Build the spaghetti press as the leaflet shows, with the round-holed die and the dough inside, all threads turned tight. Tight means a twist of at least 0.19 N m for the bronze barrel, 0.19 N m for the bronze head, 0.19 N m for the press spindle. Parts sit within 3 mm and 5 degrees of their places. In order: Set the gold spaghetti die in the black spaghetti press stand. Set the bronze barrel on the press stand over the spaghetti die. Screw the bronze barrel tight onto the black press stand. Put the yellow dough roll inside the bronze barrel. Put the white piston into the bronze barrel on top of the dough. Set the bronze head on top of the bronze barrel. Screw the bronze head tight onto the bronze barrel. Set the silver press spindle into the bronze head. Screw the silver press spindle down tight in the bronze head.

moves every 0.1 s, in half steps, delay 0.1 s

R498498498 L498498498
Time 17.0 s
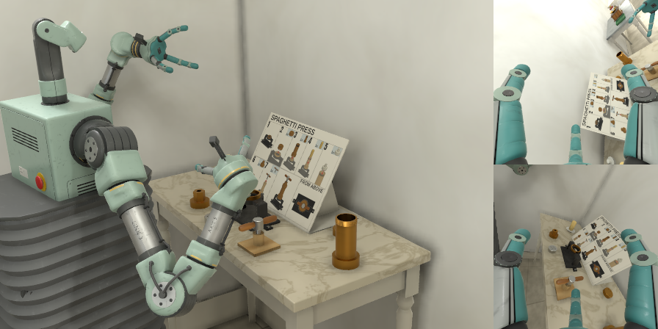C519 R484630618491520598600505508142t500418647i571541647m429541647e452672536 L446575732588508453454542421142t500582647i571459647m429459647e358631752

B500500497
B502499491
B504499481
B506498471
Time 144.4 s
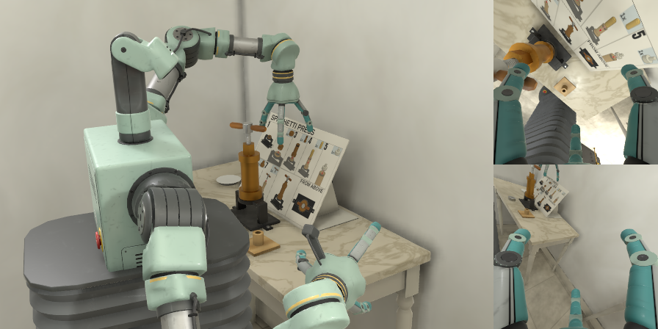C519 R538630487532521592594505466142t500418647i571541647m429541647e475672425 L520626676500600501594500534142t500582646i572461646m429459647e450559665

L421498455
L410498482
L410500510i499498500e417520523
L418500537i500497499
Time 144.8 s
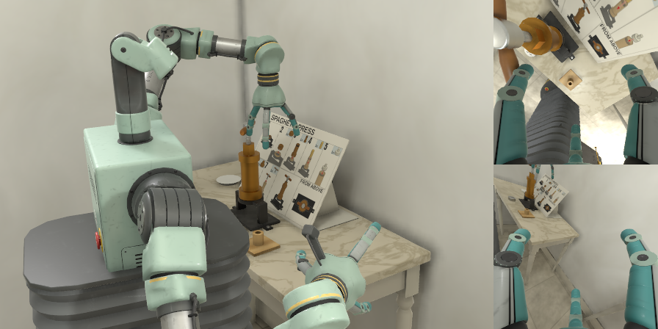C519 R538630487532520592594505466142t500418647i571541647m429541647e475672425 L507626671501600501594499534142t500582646i568462648m429459647e437559668

L435500560i501496498
L459500578i503496498
L485498585i505496498
L513498585i505497498
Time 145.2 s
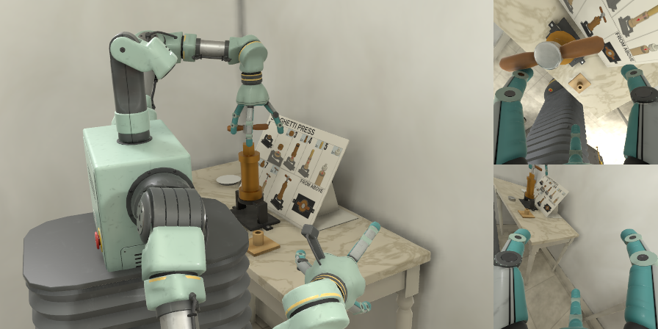C519 R538630487532520592594505466142t500418647i571541647m429541647e475672425 L499626681501600500594499534142t500582646i568458647m429459647e429562670

L540500576i505499498
L563498559
L579498535i504501499
L585498507i502502499
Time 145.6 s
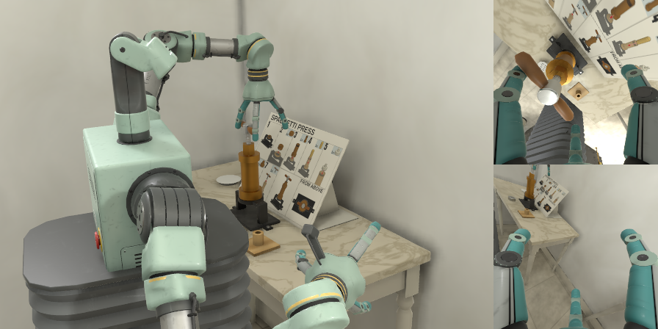C519 R538630487532521592594505466142t500418647i571541647m429541647e475672425 L507626692500600500594500534142t500582646i572456645m429459647e441562669

L583498479i501503500
L574498452e568502482
L555498432i499503501
L530498416i497503502
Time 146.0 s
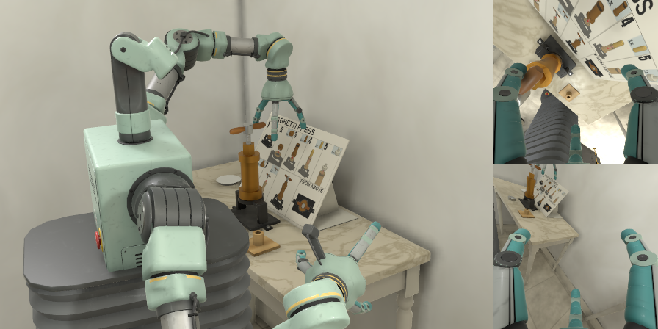C519 R538630487532521592594505466142t500418647i571541647m429541647e475672425 L520627687500600500594500534142t500582646i575458645m429459647e453561666

L502498412
L474498413i495502502
L448498427i495501502
L426500446
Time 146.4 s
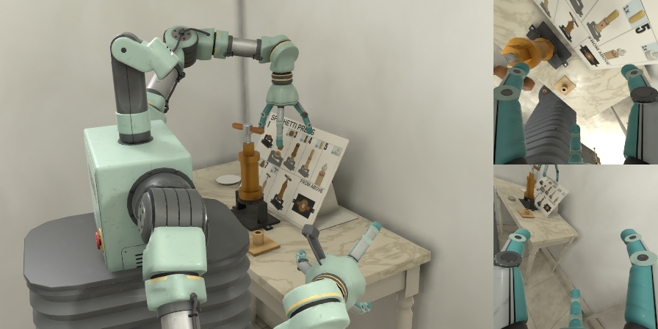C519 R538630487532521592594505466142t500418647i571541647m429541647e475672425 L517627673500600501594499534142t500582646i571461647m429459647e449559665

L414500471i497499501
L410500500i498498501
L416498527i499497500
L427498554e437526519
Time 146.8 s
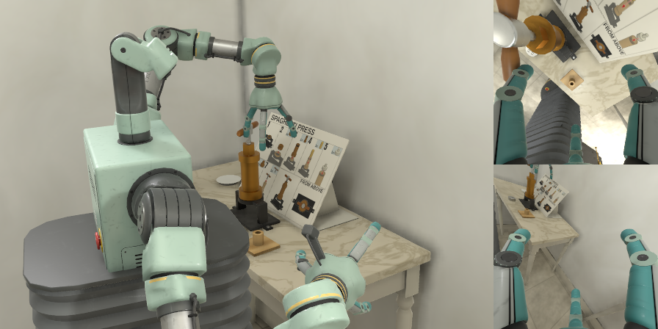C519 R538630487532520592594505466142t500418647i571541647m429541647e475672425 L505627672501600501594499534142t500582646i568461648m429459647e435560668

L447500570i502497499
L472500583i503497498
L501500586i505497498
L531500581i505498498
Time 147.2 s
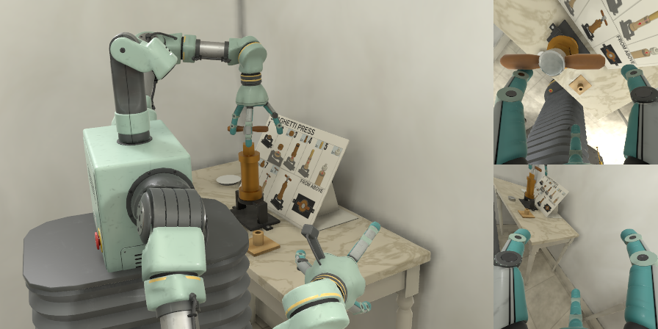C519 R538630487532521592594505466142t500418647i571541647m429541647e475672425 L499627684500600500594500534142t500582646i568458647m429459647e430563670

L556498566i505499498
L575498546
L583498518i503501499
L585498489i502502500
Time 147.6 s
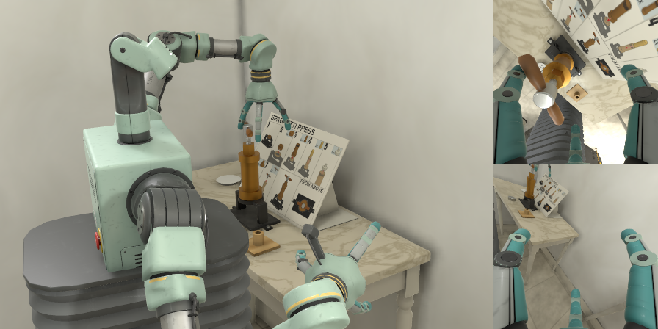C519 R538630487532521592594505466142t500418647i571541647m429541647e475672425 L509627693500600500594500534142t500582646i573456645m429459647e444562668

L578498462i500503500
L563498438i499504501
L539498423i497504502e528492488
L513498412e499490496
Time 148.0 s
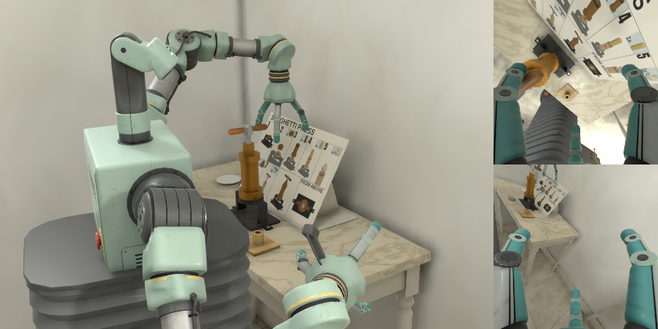C519 R538630487532521592594505466142t500418647i571541647m429541647e475672425 L521628685500600501594500534142t500582646i575459645m429459647e453561665

L491498418i496502502
L481498437i495501502
L479498459
L482498473498498500500i494499502
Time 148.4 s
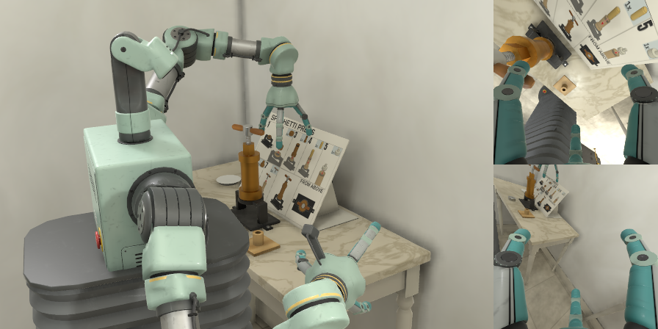C519 R538630487532521592594505466142t500418647i571541647m429541647e475672425 L520628675500600501594499533142t500582646i576464646m429459647e450559665

L484498481i494499502
L487498484i492497502
L487498488i491495502
Li489493503
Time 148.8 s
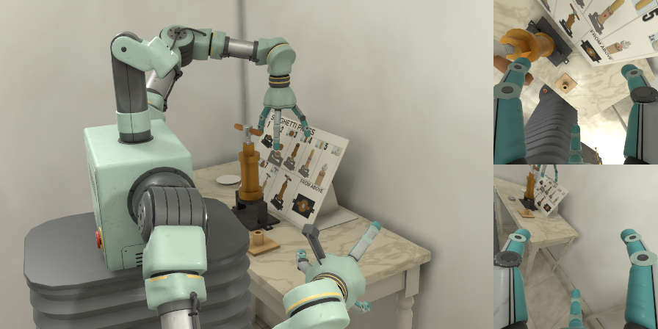C519 R538630488532521592594505466142t500418647i571541647m429541647e475672425 L518628673500600501595499532142t500582646i577467646m429459647e448559666

Li489491503
Li488490503
L494498493i488489502
Li488489502
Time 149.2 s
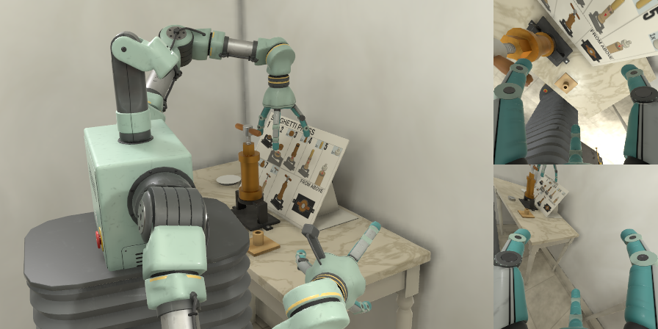C519 R538630488532521592594505466142t500418647i571541647m429541647e475672425 L518628673500600501595499532142t500582646i574466647m429459647e448559666

Li489488501
L500498500i490488501
L508498509i490487500
L511484512i490487500
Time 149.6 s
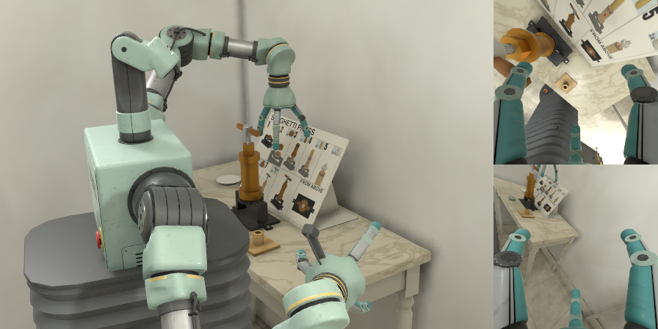C519 R538630488532521592594505466142t500418647i571541647m429541647e475672425 L519628673500600501595500532142t500582646i571461647m429459647e449559665

L507466507i490487499
L497436496i493490499
L483412485500494500500i497490498
L460400465504508491500i500489498
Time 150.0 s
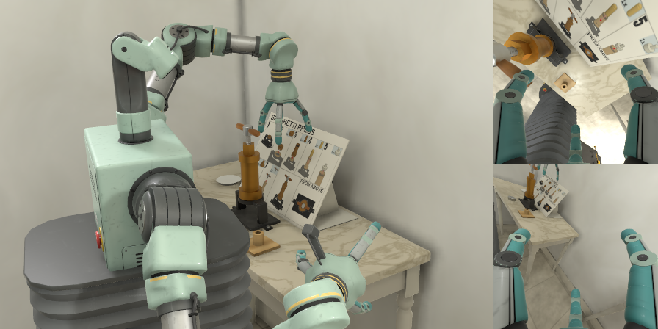C519 R538630487532521592594505466142t500418647i571541647m429541647e475672425 L519618673500600500594500534142t500582646i561450647m429459647e449556663

L437402443510530480500i506502499e399468496
L419416425520552467500i509509500e358492513
L409432416528566459500i507510500
L412446418536566456500i505506500
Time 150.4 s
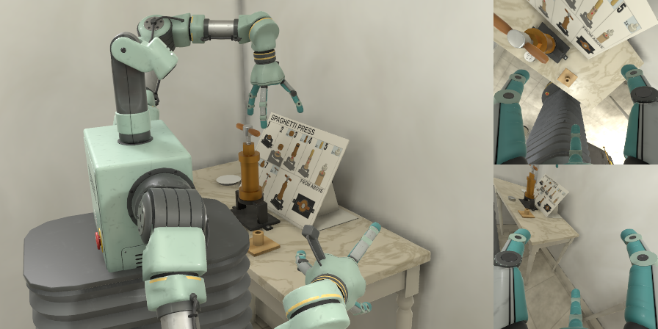C519 R538630487532520592594505466142t500418647i571541647m429541647e475672425 L507605662519598509598480506142t500582646i569457647m429459647e429552664

L419458425538560456500i502503500
L434470436535548462500
L449478449529536470500
L467488466519522482500
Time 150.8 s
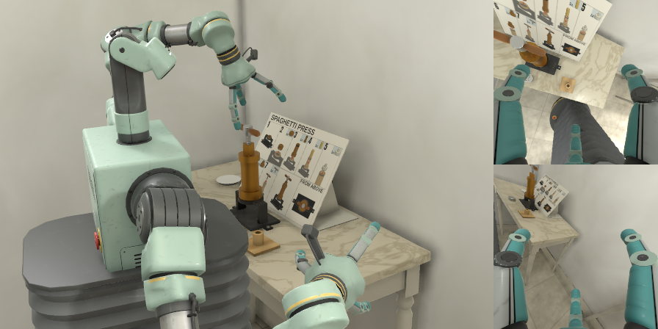C519 R538630487532520592594505466142t500418647i571541647m429541647e475672425 L498600653541589518590463477142t500582646i571459647m429459647e410560667

L482492481
hold
hold
hold
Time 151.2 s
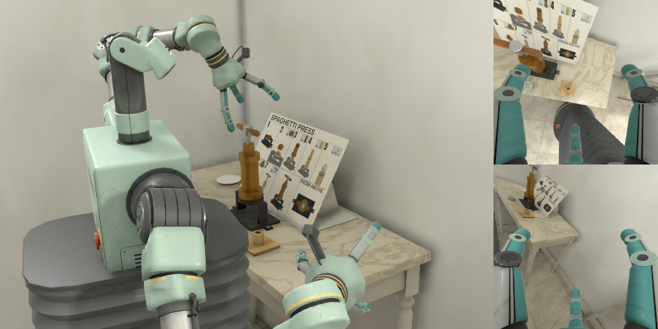C519 R538630487532521592594505466142t500418647i571541647m429541647e475672425 L496599651546587520587461472142t500582646i571459647m429459647e407562667

hold
hold
hold
L496498501
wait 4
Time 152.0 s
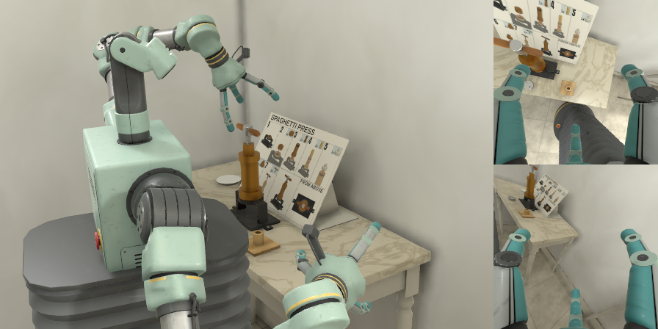C519 R538630487532521592594505466142t500418647i571541647m429541647e475672425 L496600651545587520587461472142t500582646i571459647m429459647e407562667

hold
hold
hold
hold
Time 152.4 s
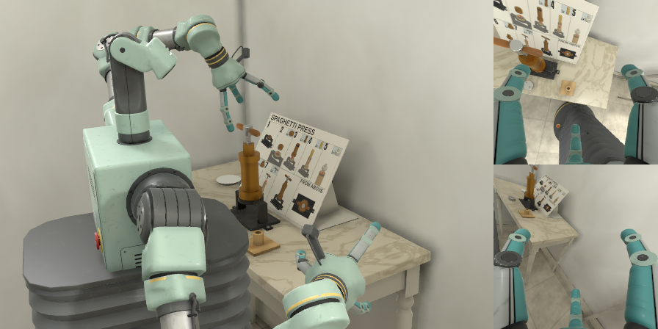C519 R538630487532521592594505466142t500418647i571541647m429541647e475672425 L496600651545587520587461472142t500582646i571459647m429459647e407562667

hold
hold
hold
hold
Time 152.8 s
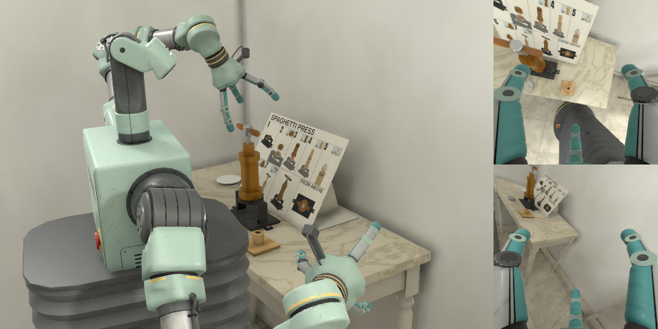C519 R538630487532521592594505466142t500418647i571541647m429541647e475672425 L496600651545587520587461472142t500582646i571459647m429459647e407562667

done
